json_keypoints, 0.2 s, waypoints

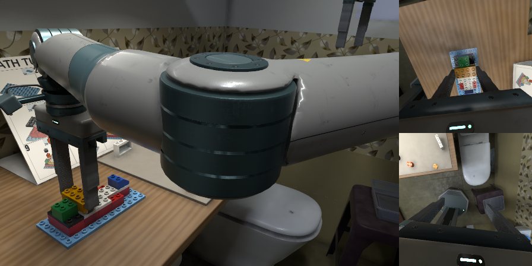R 407 -167 322, 0 0 -100, 0 -100 0, 128. L 519 660 58, 0 -1 -100, 97 23 0, 62. Camera 32 829 385, 66 -65 -38, -68 -73 5
{"right": {"points": [406.9, -166.7, 442.3, 406.6, -92.8, 322.3, 406.6, -240.8, 322.4]}, "left": {"points": [518.9, 660.9, 178.4, 559.0, 669.6, 58.3, 478.8, 650.4, 58.4]}}

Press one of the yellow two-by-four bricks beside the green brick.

{"right": {"points": [406.8, -166.9, 442.3, 406.7, -93.0, 322.3, 406.6, -241.0, 322.3]}, "left": {"points": [519.7, 659.5, 173.9, 554.7, 668.0, 53.8, 484.2, 651.1, 53.9]}}
